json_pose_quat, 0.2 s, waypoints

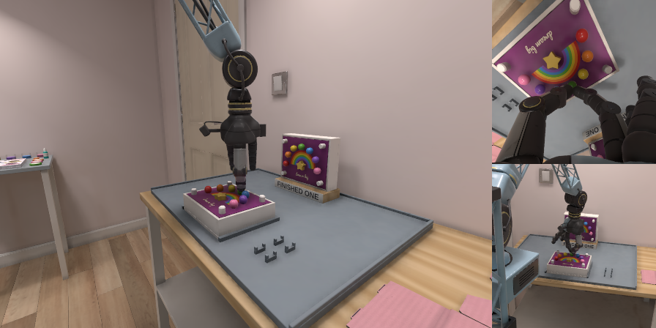R 750 11 99, 3 5 -100, 43 90 6, 0, tips 0 -13 176, 30 114 165, 0 7 177, -30 114 165. Camera 521 -548 280, 39 90 -22, 92 -40 -1
{"arm": {"position": [0.750, 0.011, 0.099], "rotation": [0.009, 0.219, 0.975, 0.028], "gripper": 0.000, "thumb": [0.000, -0.013, 0.176], "index": [0.030, 0.114, 0.165], "middle": [0.000, 0.007, 0.177], "ring": [-0.030, 0.114, 0.165]}}

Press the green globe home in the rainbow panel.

{"arm": {"position": [0.748, 0.006, 0.106], "rotation": [0.007, 0.220, 0.975, 0.025], "thumb": [0.000, -0.011, 0.175], "index": [0.030, 0.115, 0.164], "middle": [0.000, 0.003, 0.177], "ring": [-0.030, 0.115, 0.165]}}
